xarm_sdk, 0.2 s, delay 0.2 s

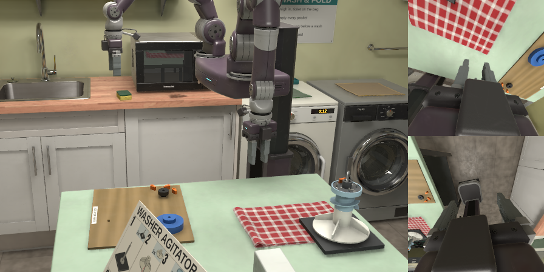R 459 -166 356, 0 -1 -100, 0 -100 1, 94. L 114 442 185, 0 1 -100, 100 9 0, 33. Base. Camera 734 1714 761, -31 -89 -34, -95 32 2
right.set_servo_cartesian([458.7, -166.2, 356.5, 179.6, -0.2, 0.0])
right.set_gripper_position(850)
left.set_servo_cartesian([114.2, 442.3, 185.4, -179.9, -0.4, 95.0])
left.set_gripper_position(301)
base.move(0.0, 0.0, 0.0)

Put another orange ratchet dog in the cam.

right.set_servo_cartesian([459.0, -166.2, 356.3, 179.7, -0.1, 0.0])
left.set_servo_cartesian([188.3, 372.7, 153.9, -180.0, 0.0, 98.8])
